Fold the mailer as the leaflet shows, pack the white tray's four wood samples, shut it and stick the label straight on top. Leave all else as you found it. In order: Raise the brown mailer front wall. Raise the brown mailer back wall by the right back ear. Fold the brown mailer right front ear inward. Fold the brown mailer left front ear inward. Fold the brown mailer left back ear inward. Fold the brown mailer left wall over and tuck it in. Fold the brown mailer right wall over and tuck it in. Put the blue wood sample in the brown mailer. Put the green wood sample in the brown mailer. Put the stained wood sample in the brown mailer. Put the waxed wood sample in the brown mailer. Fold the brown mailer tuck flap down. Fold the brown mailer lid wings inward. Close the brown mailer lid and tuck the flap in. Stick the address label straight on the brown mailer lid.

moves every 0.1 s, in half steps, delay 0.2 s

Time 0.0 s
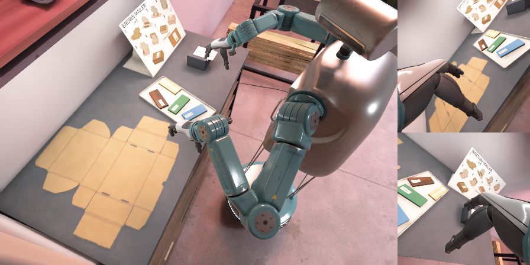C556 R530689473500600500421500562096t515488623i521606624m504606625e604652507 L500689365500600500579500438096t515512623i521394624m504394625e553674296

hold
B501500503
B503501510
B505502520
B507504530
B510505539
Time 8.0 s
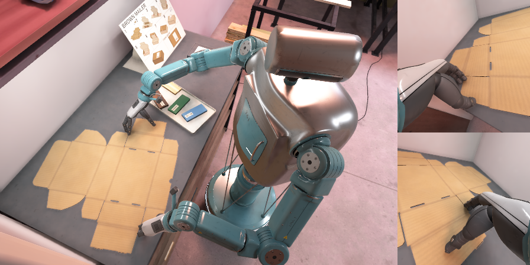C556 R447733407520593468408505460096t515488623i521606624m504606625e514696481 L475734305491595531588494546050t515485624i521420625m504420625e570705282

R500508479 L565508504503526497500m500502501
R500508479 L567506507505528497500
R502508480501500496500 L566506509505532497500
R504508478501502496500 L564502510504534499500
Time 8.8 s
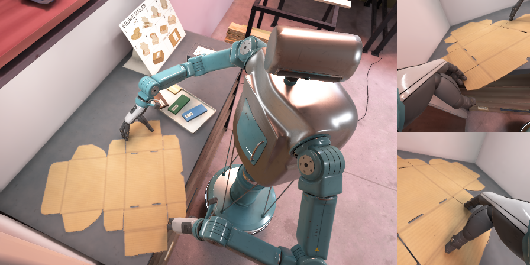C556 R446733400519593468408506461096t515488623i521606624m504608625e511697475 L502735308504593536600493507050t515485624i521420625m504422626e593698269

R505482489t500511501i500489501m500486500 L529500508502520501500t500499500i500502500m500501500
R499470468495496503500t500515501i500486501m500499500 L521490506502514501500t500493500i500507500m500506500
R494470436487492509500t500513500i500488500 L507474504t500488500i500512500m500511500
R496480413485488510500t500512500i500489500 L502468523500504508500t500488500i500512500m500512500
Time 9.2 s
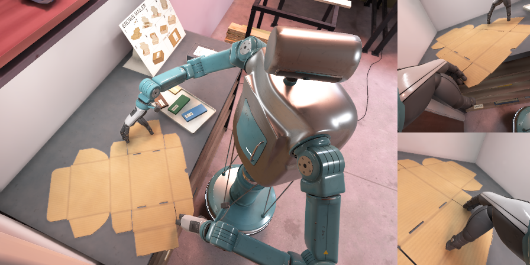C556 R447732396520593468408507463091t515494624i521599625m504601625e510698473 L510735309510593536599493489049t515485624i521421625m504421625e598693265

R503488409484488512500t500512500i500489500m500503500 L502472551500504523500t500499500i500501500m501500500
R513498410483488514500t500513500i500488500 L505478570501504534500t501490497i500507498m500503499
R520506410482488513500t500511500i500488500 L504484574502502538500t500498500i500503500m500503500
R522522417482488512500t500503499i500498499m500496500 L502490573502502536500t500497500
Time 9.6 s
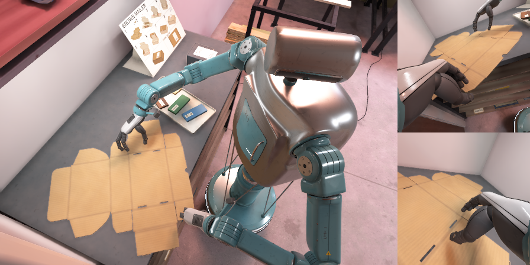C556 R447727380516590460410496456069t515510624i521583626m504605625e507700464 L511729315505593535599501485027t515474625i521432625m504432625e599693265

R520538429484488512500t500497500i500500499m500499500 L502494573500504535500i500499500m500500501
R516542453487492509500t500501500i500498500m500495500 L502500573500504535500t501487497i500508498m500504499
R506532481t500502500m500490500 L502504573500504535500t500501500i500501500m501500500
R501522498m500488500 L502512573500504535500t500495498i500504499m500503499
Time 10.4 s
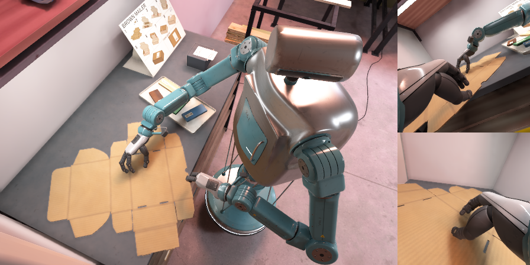C556 R452734360511584447417479448047t518520624i521572625m504592625e511706454 L510728347458583537584551480014t516467623i521439624m504437625e612712288

Rt496500500m500488500 L500516515
Rt497509498i500493498m500498499
Rt498521494i500485496m500497498
Rt499525493i499484496m500496498 L498500499500500500500
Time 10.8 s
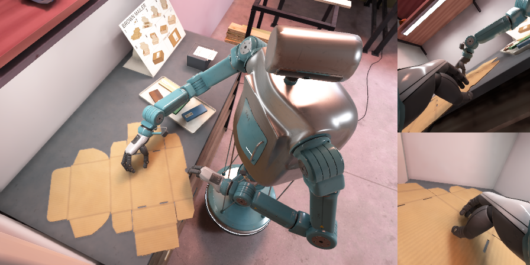C556 R452734359512584448417479448037t519522624i521572625m504577625e511706454 L510734355444574537573565479020t515471624i521436625m504436626e618715297

Rt498514496i500492498m500496499
R499506502t497482505i500513503m500497502 L499500498500502500500
L494504484500504500500
Rm499497503 L489510474500506500500
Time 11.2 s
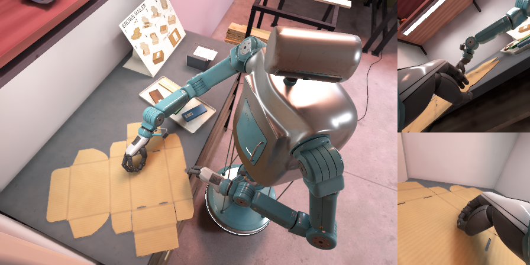C556 R452735359511585448417479448006t518544618i520557622m505574623e511707453 L510734354444574537573565479020t515471624i521436625m504436626e618715297

Rt497484503m499499501 L486512469500506500500
Rt497483503 L488512469500506500500
Rt496482502m500501499 L488512469500506500500
Rt496481502 L483510472
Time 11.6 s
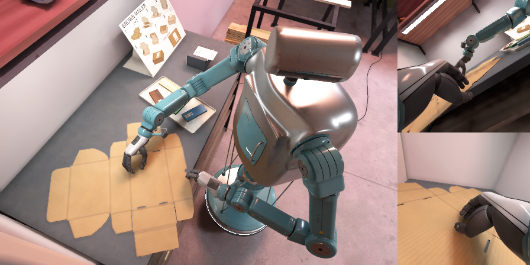C556 R451734359511584447417478448024t517532623i521571625m504571626e511707453 L508736350445574539572565476020t515471624i521436625m504436626e614712290

Rt495481502 L471506479500502500500
Rt494481502 L462496493503500497500
Rt494481501 L465482513506496487500
Rt493480501 L471468529510492480500t500499500
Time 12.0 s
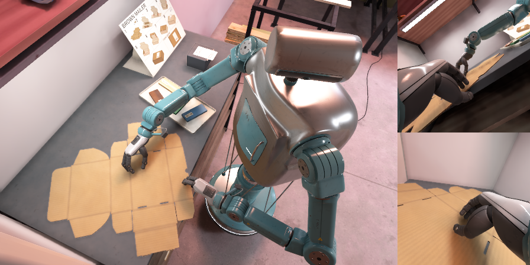C556 R451734359511584447417478448030t518527623i521572625m504572625e511707453 L504738344446574541571566474020t515471624i521436625m504436626e608709282

Rt493480501 L471462535512488479500
Rt493481501 L465462536513488477500t500495500
Rt493482501 L460464538513488477500t501490499
Rt493482501 L453466539515488477500t503488499i500504500m500505500
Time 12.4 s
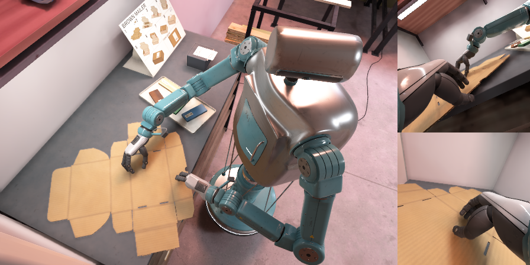C556 R451733359511584447417478448034t517523624i521572625m504572625e511706453 L499733349454577543580558482028t514479625i521436625m504436626e602714287

L449470539515488477500t504485499i500505500m500506500
L451476534513488477500t501492499i500506500m500506500
L451480534513488477500i500506500m500506500
L450484529514488475500i500506500m500506500
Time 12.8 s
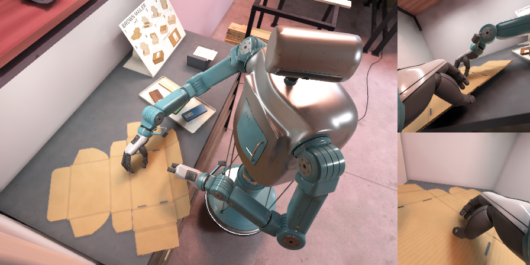C556 R451733359511584447417478449035t516521624i521572625m504572625e511706453 L491727357465580548590543494025t515479625i521439626m504440626e591720299

L450488515514486473500i500506499m500506499
Rt493484500 L458492500514488475500t501493499i500505500m500502499e444490515
L480498498508492486500t502483496i499506497m500503498e471492498
L500502500t503470492i499512494m500505497e499500498
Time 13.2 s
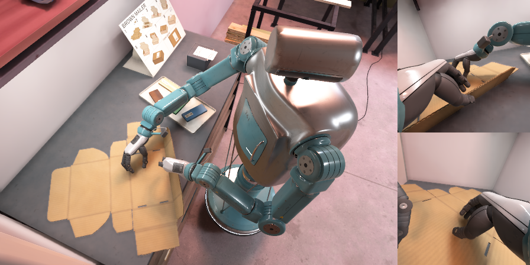C556 R451733359511584447417478448036t516521625i521572625m504572625e511706453 L482724362475581553597525506019t514480625i521446626m504447626e577722309

Rt493485500 L508504502t505461486i498517490m501509495
L508504502t505467486
Rt492485500 L510502503t505470487i498515492m500506497
L510502503
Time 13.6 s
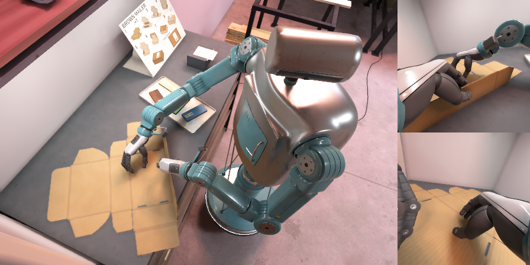C556 R451733359511584447417478448036t515521625i521572625m504572625e511706453 L481724362479581555598519510000t514467623i521454622m505453622e574721309

Lm500505498
hold
hold
R505496533505500497500
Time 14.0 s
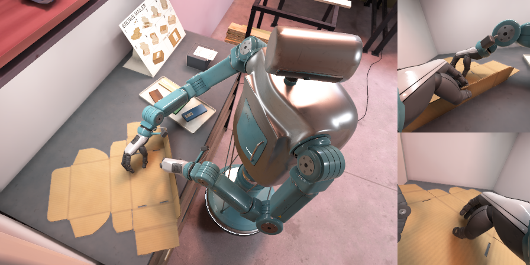C556 R451733359511584447417478448036t515521625i521572625m504572625e511706453 L483724363478580555598519511000t514467623i521454622m504454622e577722309

R506470564509500496500t493486500 L498502501
R506460587507502498500 L503502505498498501500
R508466594507502498500t503506500 L510504507496496501500
R514480598507500496500t506512500 L512504508496494499500m500507496e510504509
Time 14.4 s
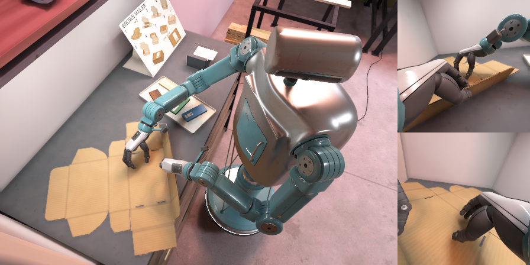C556 R452731365512586450417481448047t509510625i521572625m504572625e511705458 L483724363478580555598519511000t513467623i521455622m505454622e577722309

R518488597507500496500t506512499e519468585 L510506507498494499500e508502502
R522494598507500496500t503508499 L510506509498494499500e506500500
R527496595507500496500 L510504507496494499500e504500499
R536500592507500496500 L507504506m503509495e502500501
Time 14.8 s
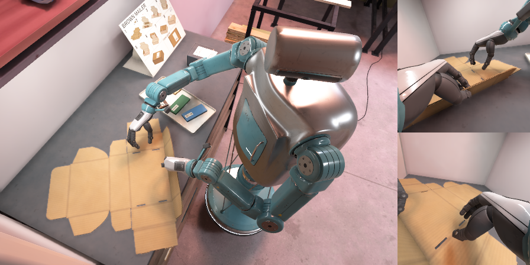C556 R455725386513588454416486448039t514518625i521572625m504572625e514700476 L485725364476581553597520514000t513467623i521455622m502452623e579722311

R547502584507500498500 L503504503e502502501
R561502555505500497500 Le500502500
R571502520 L500504500501498498500
R559508477
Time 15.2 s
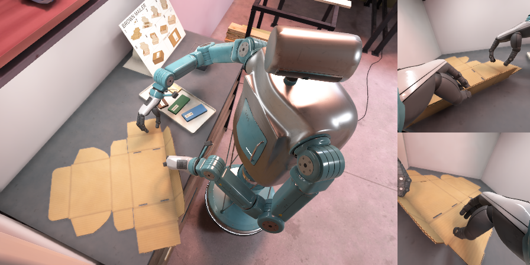C556 R462725406515590459415490448035t515521624i521572625m504572625e522692493 L486725365474582551596521516000t512467623i520456622m502452623e579722311

R533512445 Lm503510494
R497502439500494500500
R467488449500490500500
R453480453500486500500
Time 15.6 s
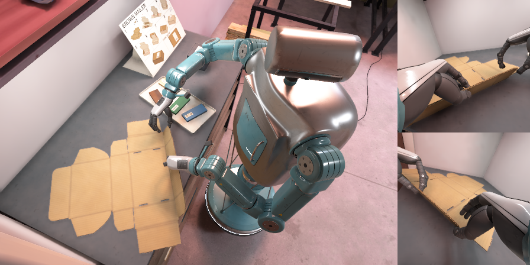C556 R474726403515590460415491448035t515521624i521572625m504572625e527693496 L486725365473582551596521517000t513467623i520456622m503452623e579723311

R452478449500486500500t501501500
R464480438500486500500
R483484429500486500500t501503500
R505492424500486500500
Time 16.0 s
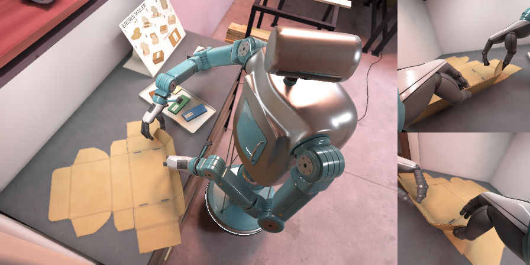C556 R466723392519590461420491440037t514520624i521572625m504572625e517696484 L486725365473582551596521517000t513467623i520456622m503452623e579723311

R525502428500486500500 Lm502511494
R544512440500486500500t501503500
R550512456499486502500t501503500i500498500m500498500
R512496481496484513500t501503500i500499500m500499500
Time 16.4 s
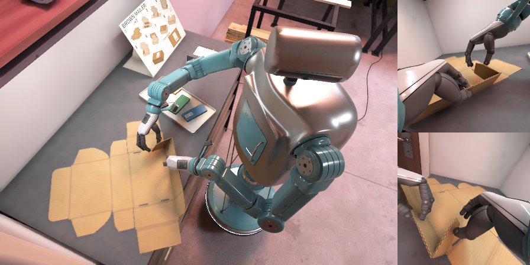C556 R466721377524590464427492432036t514521624i521572625m504572625e509698471 L486725365473582551596521517000t513467623i521456622m504452623e579723311

R462478502493482523500t501511498i500493499m500496499
R437470515492482527500t502520494i500487497m500493498
R438470522492482529500t502521494i500486497m500492498
R438472526493484531500t499492502i500504501m500501501
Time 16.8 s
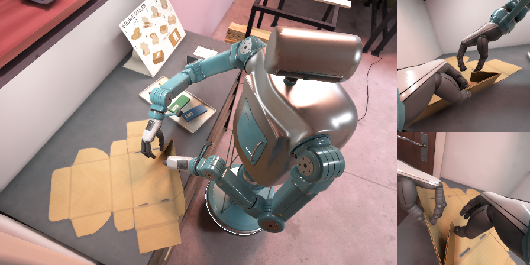C556 R469720372520592465437484424028t515526624i521569625m504570625e508699468 L486725365473582551596521517000t513467623i521456622m505453623e579723311

R440476528494484529500
R439478530494482529500
R440482535492482529500t500494501i500503501
R441488537492482529500
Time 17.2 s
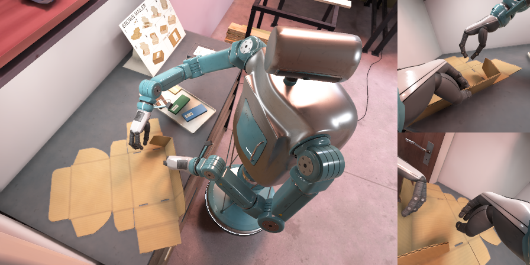C556 R455714376504592461453468418020t515532623i521565624m504567625e506695470 L486725365473582551596521517000t513467623i521456622m505453623e579723311

R441492539493482531500
R441498537493482531500
R443506538494482529500
R445518538494482529500 Lt506471488i499512493m500511493
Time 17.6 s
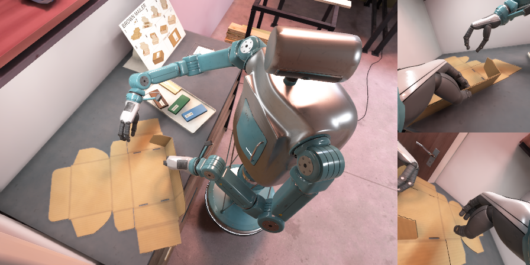C556 R441711384490589455473455415028t515526624i521568625m504569625e504693471 L486725365473582551596521517000t513467623i521456622m505453623e579723311

R448528537493482531500 L500498500
R454544528493482531500 L500476500
R465558519496484530500 L500452500
R481570507496484530500 L500440500e456484479
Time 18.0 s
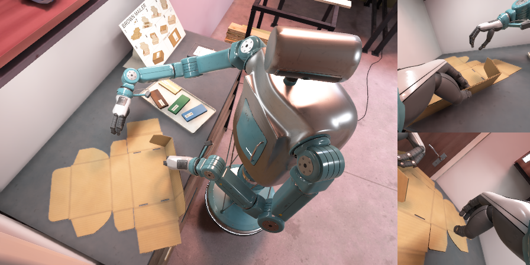C556 R429714392478583448495446416028t515526624i521568625m504569625e502693465 L486725365474582551596521517000t513467623i520456622m505453623e579723311

R494570498494484529500 L500438500e450478471
R500546494497490518500 L500438500
R501518498 L499442502
R499502502501500502500 L500464500
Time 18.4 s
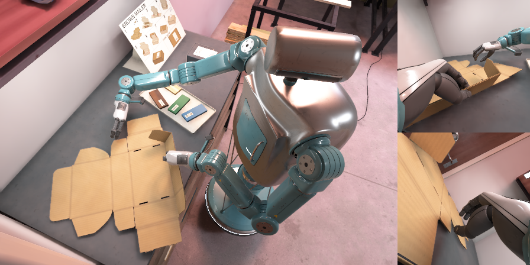C556 R424727394468574440517443420028t515526624i521568625m504569625e500694455 L486714365474582551596520517000t513467623i520455622m505453623e572720308

L500488500
Lm501511492
hold
R502500499
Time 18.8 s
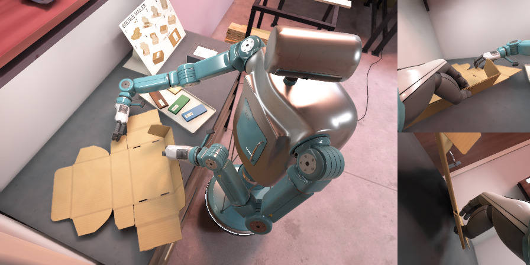C556 R424729393466573440520443420028t515526624i521568625m504569625e499693454 L486706365474582551596520517000t513467623i520455622m505453623e566718309

R510500486500504500500
R518500474500508500500
R517498463
R512496458t500502500i500497500m500498500 L500504500
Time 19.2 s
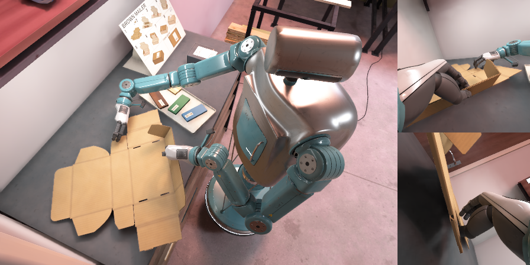C556 R425729392466573440519443420028t515526624i521568625m504569625e501695455 L486706365474582551596520517000t513467623i520455622m504453623e566718309

R506498466507500498500t500503500i500498500m500499500 L501526498
R501500482513498498500t501513497i500492498m500496499 L501548498
R499496489515496498500t502522493i500487496m500494498 L499560502
R501498490516498496500t502523492i500486495m500493497 L499562504
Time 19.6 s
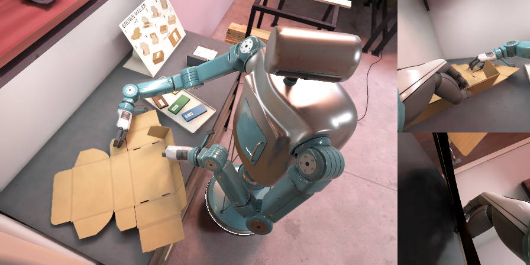C556 R427729385465574443517445418026t515526624i521566625m504567625e503698454 L486708365474582551596520517000t513467623i520455622m504454622e568719308

R500498492518498497500t502515495m500494498 L499564502
R500498494517498499500t500503500i500496499m500498500 L500558500
Rt500497502i499499501m500501502 L500536500498500499500
R498498499t499496502 L500514500
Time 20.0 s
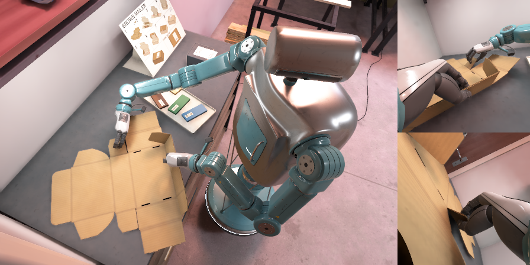C556 R428729383468581450519454413002t516542620i521558623m504560622e500695453 L486721365474582551596520517000t513467623i520455622m504454622e576721308

Rt499497501
Rt499498501i500501501
Rt499490502i501507501m500503501 L500504500
Rt499489502
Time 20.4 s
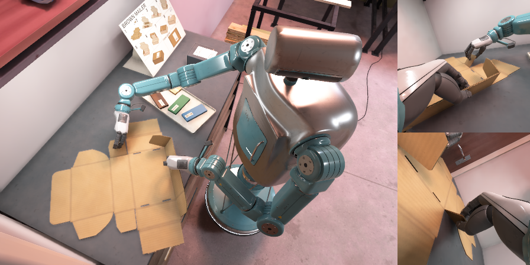C556 R427729383468583454519458411007t516538623i520557624m504561624e500694453 L486725365473582550596521517000t513467623i520455622m504453622e578722308

Rt499490502
hold
Rt500498500
R499500496504498499500t500504499i500498500m500497500
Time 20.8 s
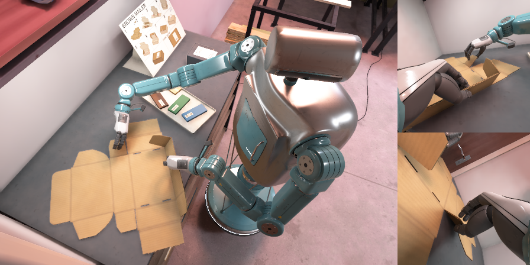C556 R427729383468583454519458411022t515527625i521564625m504564625e500694453 L486725365473582550596521517000t513467623i520455622m504453622e578722308

R498492485517494499500t501505499i500497500m500495500
R495484474530490498500t500504499i500497500m500495500
R495480467535488500500t500502500i500496501m500495500
R499482466537488500500t500501500i500496500m500495500 Li499512494m501512492
